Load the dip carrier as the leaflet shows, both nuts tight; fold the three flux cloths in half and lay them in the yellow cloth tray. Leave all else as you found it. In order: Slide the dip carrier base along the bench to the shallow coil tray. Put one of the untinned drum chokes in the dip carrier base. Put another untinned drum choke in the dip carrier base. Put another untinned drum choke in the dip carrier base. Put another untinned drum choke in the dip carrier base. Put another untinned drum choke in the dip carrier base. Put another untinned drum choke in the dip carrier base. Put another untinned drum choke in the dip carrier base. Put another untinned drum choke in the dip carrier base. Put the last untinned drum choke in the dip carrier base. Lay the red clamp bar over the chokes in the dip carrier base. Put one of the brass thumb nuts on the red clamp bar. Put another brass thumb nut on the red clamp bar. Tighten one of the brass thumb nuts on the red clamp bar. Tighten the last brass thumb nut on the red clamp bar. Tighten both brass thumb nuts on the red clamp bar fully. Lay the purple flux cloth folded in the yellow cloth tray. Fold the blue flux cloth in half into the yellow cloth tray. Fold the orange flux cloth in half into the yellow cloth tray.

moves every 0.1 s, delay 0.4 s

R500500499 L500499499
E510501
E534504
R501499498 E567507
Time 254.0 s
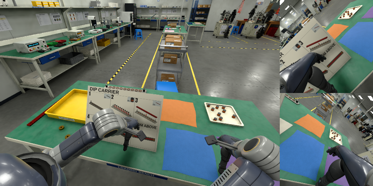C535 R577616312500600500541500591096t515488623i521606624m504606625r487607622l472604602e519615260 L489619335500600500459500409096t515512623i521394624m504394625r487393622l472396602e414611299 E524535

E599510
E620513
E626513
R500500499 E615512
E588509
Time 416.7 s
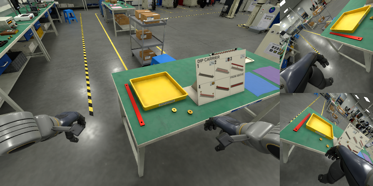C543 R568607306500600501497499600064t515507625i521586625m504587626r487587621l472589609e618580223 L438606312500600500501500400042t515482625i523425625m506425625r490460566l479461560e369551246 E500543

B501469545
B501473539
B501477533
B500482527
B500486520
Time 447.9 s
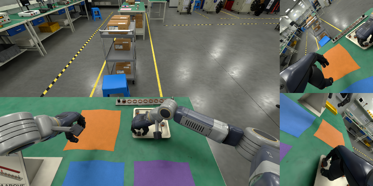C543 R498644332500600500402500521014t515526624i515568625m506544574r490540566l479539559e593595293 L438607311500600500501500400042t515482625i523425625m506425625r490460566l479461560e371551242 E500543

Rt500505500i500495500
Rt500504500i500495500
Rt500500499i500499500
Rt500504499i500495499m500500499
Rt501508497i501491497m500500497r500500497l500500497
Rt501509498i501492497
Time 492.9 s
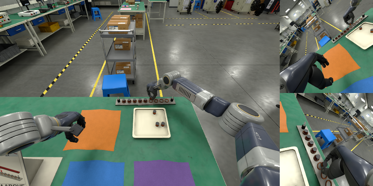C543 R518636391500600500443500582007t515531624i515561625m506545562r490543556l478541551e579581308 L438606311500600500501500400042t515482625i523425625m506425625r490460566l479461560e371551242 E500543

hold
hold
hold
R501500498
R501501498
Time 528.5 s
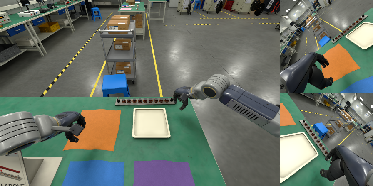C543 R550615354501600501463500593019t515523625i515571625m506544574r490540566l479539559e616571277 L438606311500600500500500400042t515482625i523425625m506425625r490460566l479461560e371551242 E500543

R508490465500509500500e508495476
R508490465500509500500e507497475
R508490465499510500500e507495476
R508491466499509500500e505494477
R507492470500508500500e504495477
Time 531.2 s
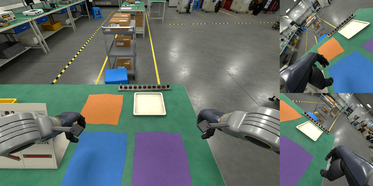C543 R559605313500600500500500600019t515523625i515571625m506544574r490540566l479539559e626566249 L438607311500600500500500400042t515482625i523425625m506425625r490460566l479461560e371551246 E500543

B477500499
B490500500
B499501500
B501505500
B500510500
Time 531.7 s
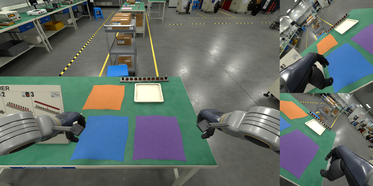C543 R559605314500600500500500600019t515523625i515571625m506544574r490540566l479539559e626566248 L438607312500600501501501400042t515482625i523425625m506425625r490460566l479461560e371551245 E500543

B500514500
B500518500
B499522500
B499527501
B500530501
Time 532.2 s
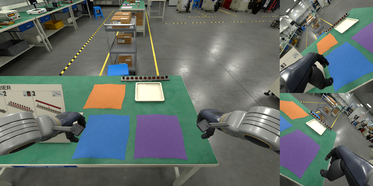C543 R559605313500600500500500600019t515523625i515571625m506544574r490540566l479539559e626566245 L438607311500600500501500400042t515482625i523425625m506425625r490460566l479461560e371551242 E500543

B500534500
R499499499 B500538500
B500542500
B500545500
B500548500
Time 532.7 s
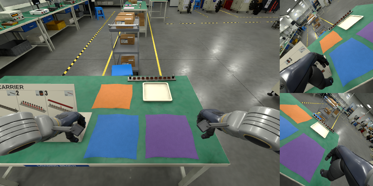C543 R559605313500600500500500600019t515523625i515571625m506544574r490540566l479539559e627566246 L438607312500600500501500400042t515482625i523425625m506425625r490460566l479461560e373551243 E500543

B500551501
B500554501
B500557500
B500560500
B500562501
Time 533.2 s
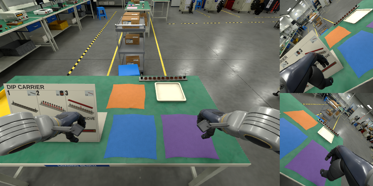C543 R559605313500600500500500600019t515523625i515571625m506544574r490540566l479539559e628566245 L438607312500600500501500400042t515482625i523425625m506425625r490460566l479461560e374551243 E500543

B500564501
B500567500
B500569500
B500570501
B500570501
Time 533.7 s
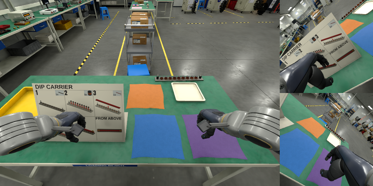C543 R559605313500600500500500600019t515523625i515571625m506544574r490540566l479539559e629566245 L438607312500600500501500400042t515482625i523425625m506425625r490460566l479461560e374551243 E500543

B500572500
B500573500
B500573501
B500573501
B500574500
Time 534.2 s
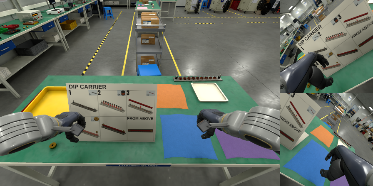C543 R559605313500600500500500600019t515523625i515571625m506544574r490540566l479539559e630566245 L438607312500600500501500400042t515482625i523425625m506425625r490460566l479461560e375551243 E500543

B500574500
B500573501
B500573501
B500572501
B500570500
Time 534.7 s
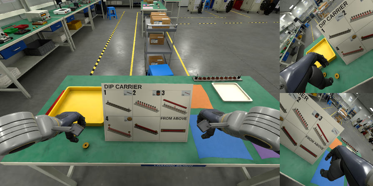C543 R559605313500600500500500600019t515523625i515571625m506544574r490540566l479539559e630566245 L438607312500600500501500400042t515482625i523425625m506425625r490460566l479461560e375551243 E500543

B500569500
B500568500
B500566501
B500563501
B500561501
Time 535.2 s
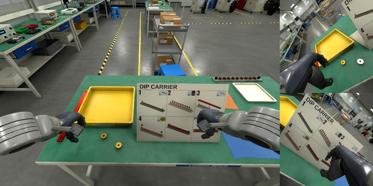C543 R559605313500600500500500600019t515523625i515571625m506544574r490540566l479539559e630566245 L438607312500600500500500400042t515482625i523425625m506425625r490460566l479461560e375551243 E500543

B500558500
B500556500
B500553500
B500550500
B500547501
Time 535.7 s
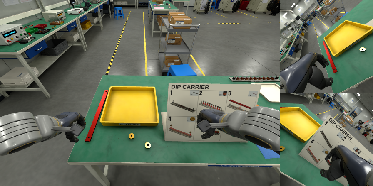C543 R559605313500600500500500600019t515523625i515571625m506544574r490540566l479539559e629566245 L438607312500600500500500400042t515482625i523425625m506425625r490460566l479461560e375551243 E500543

B500543501
B500539500
B500536500
B500533500
B500529500
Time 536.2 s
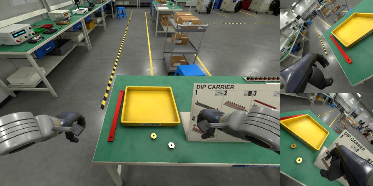C543 R559605313500600500500500600019t515523625i515571625m506544574r490540566l479539559e628566245 L438607312500600500500500400042t515482625i523425625m506425625r490460566l479461560e374551243 E500543

B500524500
B500520501
B500516500
B500512500
B500507500
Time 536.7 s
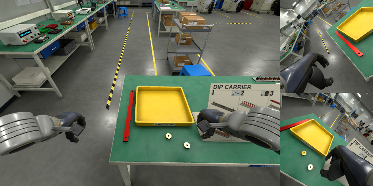C543 R559605313501600500500500600019t515523625i515571625m506544574r490540566l479539559e627566245 L438607312500600500500500400042t515482625i523425625m506425625r490460566l479461560e373551243 E500543

B500503500
hold
hold
hold
hold
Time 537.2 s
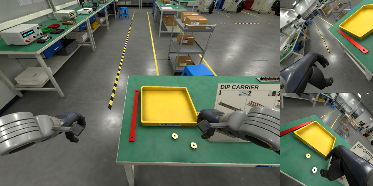C543 R559605313501600500500500600019t515523625i515571625m506544574r490540566l479539559e626566245 L438607312500600500500500400042t515482625i523425625m506425625r490460566l479461560e372551243 E500543

hold
hold
Rt500494501i500508502m500500508r500499503
Rt500482502i501518502m498509530r500498518l501497510
Rt500471500i502528500m497536547r498518545l500504533
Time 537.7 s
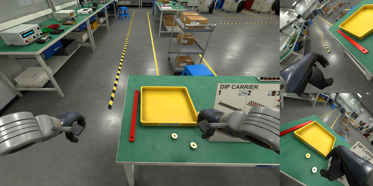C543 R559605313500600500500500600019t515523625i515571625m506544574r490540566l479539559e626566245 L438607312500600500501500400042t515482625i523425625m506425625r490460566l479461560e371551243 E500543

Rt500472497i505526497m498559540r496555552l495534547
Rt500482496i505517497m500553520r497559536l492564532
Rm501526503r500544510l494553512
Rm500510499r501518498l498530495
Rr501512498l499512494
hold
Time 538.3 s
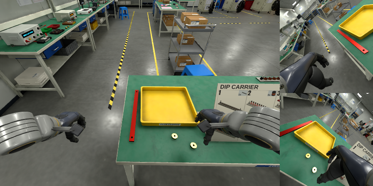C543 R559605313500600500500500600076t515496625i517599626m503576622r488557612l479544594e626566245 L438607312500600500501500400042t515482625i523425625m506425625r490460566l479461560e371551243 E500543

hold
hold
hold
hold
R496500501500498500500t500504501i500495501m500496500r500496500l499500500
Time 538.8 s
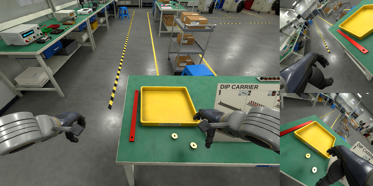C543 R559605313500600500500500600096t515488623i521606624m504606625r488606622l473600604e626566245 L438607312500600500501500400042t515482625i523425625m506425625r490460566l479461560e371551243 E500543

R491502504500495500500m500495500r500495500
R486503507500492500500t500504501
R481503510500489500500l500502499
R476505512500486500500l500502499
R472506514500485500500
R471505516501484500500e492501532
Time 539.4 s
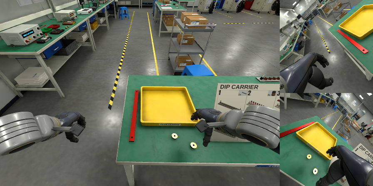C543 R557605315500600500495500600095t515491624i521601625m504602625r488603622l472599605e625566248 L438607312500600500501500400042t515482625i523425625m506425625r490460566l479461560e371551243 E500543

R471506516501483501500e490501529
R471506515500483501500e489503529
R471506515500484500500e487503531
R471505515501484500500e486503529
R471505515501484501500e484505527
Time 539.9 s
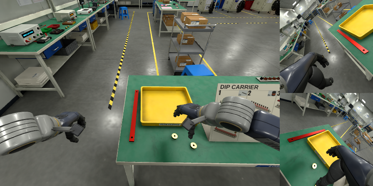C543 R542609323501600500467500595093t515493624i521601625m504601625r488602622l472600605e622568263 L438607311500600500501500400042t515482625i523425625m506425625r490460566l479461560e371551243 E500543

R471506515500483501500e484504526
R471506515500483500500e482503527
R471506515501484500500e481502526
R471506515501484501500
R471505515500484501500
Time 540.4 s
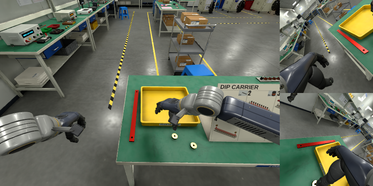C543 R526612332500600500439500580093t515493624i521601625m504601625r488602622l472600605e615569279 L438607311500600500501500400042t515482625i523425625m506425625r490460566l479461560e371551242 E500543

R471505516500484501500
R472506516501483500500
R471506515501483500500
R471506515501484501500e469505521
R472506515500484501500e469503519
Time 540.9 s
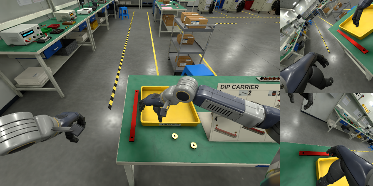C543 R510615341500600500417501556093t515493624i521601625m504601625r488602622l472600605e604571294 L438607311500600500501500400042t515482625i523425625m506425625r490460566l479461560e371551242 E500543

R472506515500483500500
R472506516501483500500
R473506517501485501500
R477508519501487501500
R487514526501492500500
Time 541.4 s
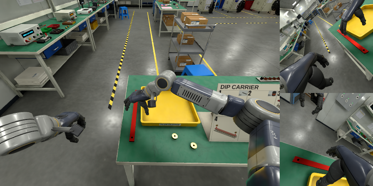C543 R494619350500600499404500528093t515493624i521601625m504601625r488602622l472600605e588574306 L438607311500600500501500400042t515482625i523425625m506425625r490460566l479461560e371551242 E500543

R497519533
R502519532
R502517525
R502515513e485501502
R501513503
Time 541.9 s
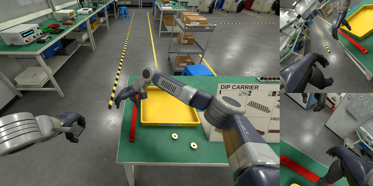C543 R482625362500600500400500505093t515493624i521601625m504601625r488602622l472600605e568577313 L438607311500600500501500400042t515482625i523425625m506425625r490460566l479461560e372551242 E500543

R502507499
hold
hold
hold
hold
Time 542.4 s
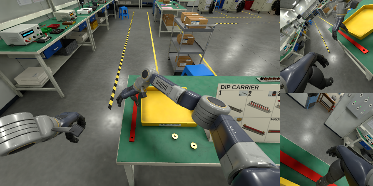C543 R482634371500600500400500505093t515493624i521601625m504601625r488602622l472600605e558579314 L438607311500600500501500400042t515482625i523425625m506425625r490460566l479461560e372551242 E500543

R501501499
R502502499
R503504499
R504504499
R504504499
R502504499
R501505499
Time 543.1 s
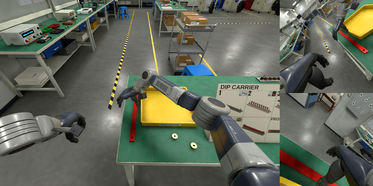C543 R483635371500600500400500505093t515493624i521601625m504601625r488602622l472600605e558579314 L438607311500600500501500400042t515482625i523425625m506425625r490460566l479461560e371551242 E500543

R501505498
R501505498
R501505499
R501505499
R501505499
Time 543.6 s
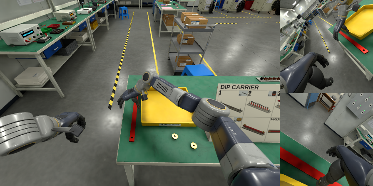C543 R484638371500600500400500505093t515493624i521601625m504601625r488602622l472600605e558581313 L438607311500600500501500400042t515482625i523425625m506425625r490460566l479461560e371551242 E500543

R501505499
R501505499
R500505499
R500505499
R501504498
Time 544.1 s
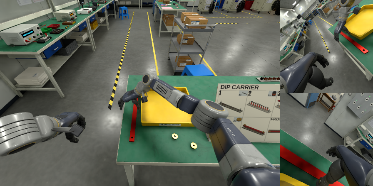C543 R484641371500600500400500505093t515493624i521601625m504601625r488602622l472600605e557583313 L438607311500600500501500400042t515482625i523425625m506425625r490460566l479461560e371551242 E500543

R501504498
R501504499
R501503499
hold
hold
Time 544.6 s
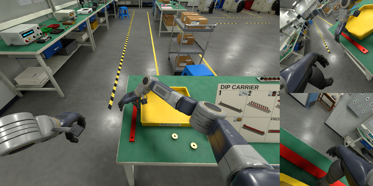C543 R484644371500600500400500505093t515493624i521601625m504601625r488602622l472600605e556584312 L438607311500600500501500400042t515482625i523425625m506425625r490460566l479461560e371551242 E500543

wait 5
R501499498500500501500t500509500i500491500m500492500r500493500l500494503
R501499498500499502500t500513500i500487500m500487500r500489500l500490504
R501500499500500502500t500512500i500488500m500487500r500489500l500490504
Rt500498500i500488500m500488500r499489500l500490502
Ri500487500m500488500r499489500l500486501
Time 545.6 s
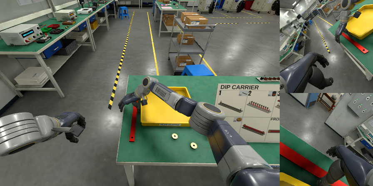C543 R484646371500600500400500505093t515493624i521601625m504601625r488602622l472600605e556585312 L438607311500600500501500400042t515482625i523425625m506425625r490460566l479461560e371551242 E500543

Ri500488500m500488500r500489500l500488500
Rt500501500i500494500r500491500l500495500
Rt500514501m500501500r500494500l500499500
Rt500504500i500497500m500498500l500497500
Rt500505500m500496500r500495500
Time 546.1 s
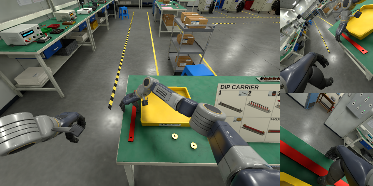C543 R484646371498600500400498505068t515499624i521581625m504582625r487585622l472583610e556586312 L438607311500600500501500400042t515482625i523425625m506425625r490460566l479461560e371551242 E500543

Rt501512500i500493499m500495499r500494500l500495500
Rt502530497i500485497m500492498r500494500l500495500
Rt503540493i500481495m500491497r500495500
Ri500486496
Rt499497501i500511502m500504502r500503500l501503500
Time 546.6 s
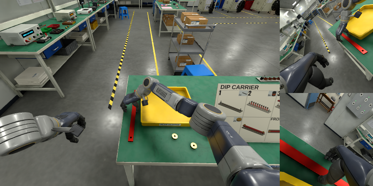C543 R484646371498600500400498505055t515503625i521573625m504574625r487575622l472575609e556586312 L438607311500600500501500400042t515482625i523425625m506425625r490460566l479461560e371551242 E500543

Rt498494502i500513503m500507503
Rt498491502i500516503
Rt499495501i500506501
Rt500499500i500499500
hold
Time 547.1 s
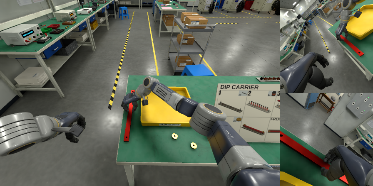C543 R484646371498600500400498506019t516529623i521561623m504565623r487569622l472571609e557585312 L438607311500600500501500400042t515482625i523425625m506425625r490460566l479461560e371551242 E500543

hold
Rt500501500i500499500
R501501499
hold
hold
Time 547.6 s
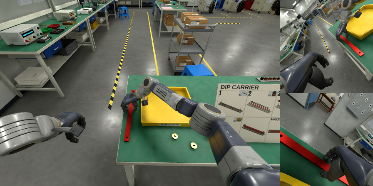C543 R484646371498600500400498505036t515521625i521573626m504571625r487572622l473574609e557586312 L438607311500600500501500400042t515482625i523425625m506425625r490460566l479461560e371551242 E500543

hold
R501501499
hold
Rt500501499
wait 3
R501501498500499499500t500503500i500494499m500496500r500495500l500497500
R501501498500499498500t500504500m500495500r500494500l500496500
Ri500494500m500495500r500494500l500496500
Ri500495500m500495500r500494500l500495500
R502501499t500503500i500495500m500495500r500494500l500495500
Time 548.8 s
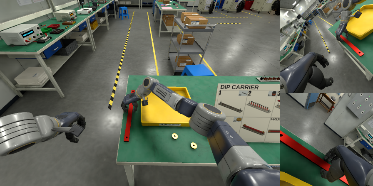C543 R484646371498600500400498505034t515522624i521572626m504571625r487572622l473573609e556586312 L438607311500600500501500400042t515482625i523425625m506425625r490460566l479461560e371551242 E500543

Rt500499501i500494500m500495500r500494500l500495500
Ri500493500m500499500r500494499l500494500
Rt500499500i500493499r500499499l500494500
Ri500491499m500501500l500494500
Rt500504500i500496499m500499500r501499499
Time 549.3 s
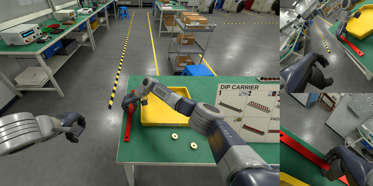C543 R484646371500600500400500505025t515525624i521566626m504564625r487563622l473566609e556585312 L438607311500600500501500400042t515482625i523425625m506425625r490460566l479461560e372551242 E500543

Rt501518496i500490497m500495499
Rt503531490i499483493m500492497r501497499
Rt504539483i499477490m501489495r500496499
Rt504537484r500495498
Rt504538484i498476490m501488495l500499500
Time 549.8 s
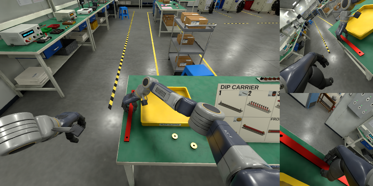C543 R484646371499600500400499505024t515524625i521562627m504563626r488561621l472558610e556585312 L438607311500600500501500400042t515482625i523425625m506425625r490460566l479461560e372551242 E500543

hold
Rr500497499
hold
hold
R502501500
R502500500
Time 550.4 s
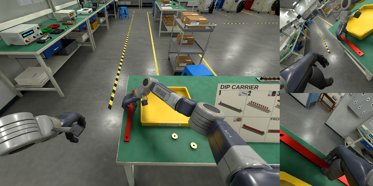C543 R484646371500600500400500504020t515527624i516562626m504562625r487559620l472557609e556585312 L438607311500600500501500400042t515482625i523425625m506425625r490460566l479461560e371551242 E500543

R502498499
R502495499
R502493500
R502494499t504534484i503477491m500489496l500498500
R500492499
R500492499t504536483i500479491m500491496
R500493499500500500500
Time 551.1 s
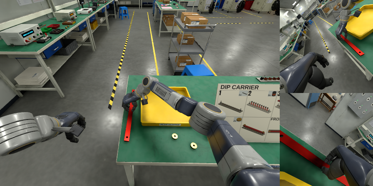C543 R484645371500600500400500504013t515532624i516559625m504560625r487558620l472557609e556585312 L438607311500600500501500400042t515482625i523425625m506425625r490460566l479461560e371551242 E500543

R501495499t506537483i492487494m501491496
hold
R501498499i493485493m501487494r500499500
hold
Rt509530485i497481491
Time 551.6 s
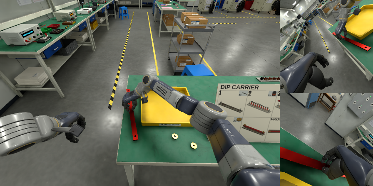C543 R484642371500600500400500505009t511532624i527552624m504561626r488557620l472555609e557584312 L438607311500600500501500400042t515482625i523425625m506425625r490460566l479461560e371551242 E500543

hold
Rt508522489i501484493m500492497r500499500l500498500
Rt504493505i504503502m499501502r500500502
Rt504494505i503501502m499499502r500499502
Rt504497504i502500501m500498501r500497501
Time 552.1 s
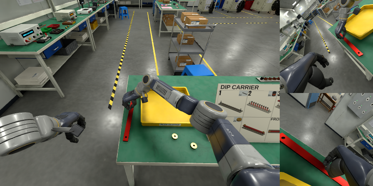C543 R484642371500600500400500505000t511546619i518550623m505554623r488556620l472555609e557583313 L438607311500600500501500400042t515482625i523425625m506425625r490460566l479461560e371551242 E500543

R501499499t503502502m500496501r500495500
R502496499t503512496i499494498m500497499
R502493500500501500500t504526488i498485494m500493497
R502495500t503522490i499487495m501495497r500499500
Rt503511496i501491497m501497499
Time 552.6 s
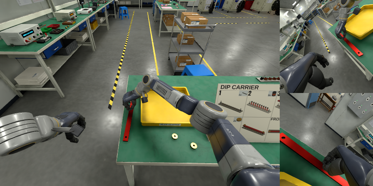C543 R484642371500600500400500505000t514541624i521552625m504553625r488554622l472553609e557583313 L438607311500600500501500400042t515482625i523425625m506425625r490460566l479461560e371551242 E500543

Rt503501500i503496499m501500500
Rt501499500i500499500m499500500
Rt500489502i500512503m500496495r501497498
Rt500474504i500531503m501487477r502487485l505493494
Rt498460502i498541500m502489460r503483463l510483477
